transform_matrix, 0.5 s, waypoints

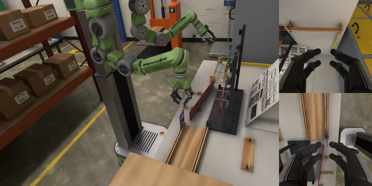R 479 -206 206, 1 0 -100, -100 -1 -1, 20, tips 18 -18 146, 18 18 147, -18 18 146, -18 -18 147. L 483 531 229, 64 0 -77, 0 100 0, 24, tips 19 20 147, 18 -20 147, -18 -20 147, -18 20 147. Base. Camera 761 -995 863, -47 68 -56, 87 46 -17
right matrix: 0.006 -1.000 0.010 0.479 -1.000 -0.006 0.002 -0.206 -0.002 -0.010 -1.000 0.206; gripper: 0.020; thumb: 0.018 -0.018 0.146; index: 0.018 0.018 0.147; middle: -0.018 0.018 0.146; ring: -0.018 -0.018 0.147
left matrix: -0.766 -0.004 0.643 0.483 -0.003 1.000 0.003 0.531 -0.643 0.001 -0.766 0.229; gripper: 0.024; thumb: 0.019 0.020 0.147; index: 0.018 -0.020 0.147; middle: -0.018 -0.020 0.147; ring: -0.018 0.020 0.147
base: 0.000 0.000 0.000

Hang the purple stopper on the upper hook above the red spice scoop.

right matrix: -0.004 -1.000 -0.008 0.472 -1.000 0.004 -0.001 -0.213 0.001 0.008 -1.000 0.121; index: 0.018 0.019 0.147; ring: -0.018 -0.019 0.147
left matrix: -0.766 -0.004 0.642 0.483 -0.002 1.000 0.004 0.531 -0.642 0.002 -0.766 0.229; ring: -0.018 0.021 0.146
